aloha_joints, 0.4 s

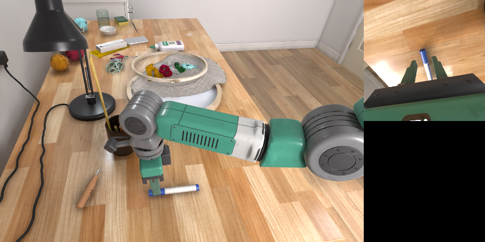R joints 21 32 5 61 -5 -97 -24, 502 -224 50, -8 0 -100, -2 -100 0, 39. Torso joints 331. Camera 526 176 585, -16 -75 -64, -98 18 4
[0.358, 0.563, 0.087, 1.059, -0.080, -1.697, -0.418, 0.35, 0.331]

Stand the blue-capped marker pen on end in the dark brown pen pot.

[0.359, 0.570, 0.085, 1.024, -0.085, -1.674, -0.414, 0.35, 0.331]
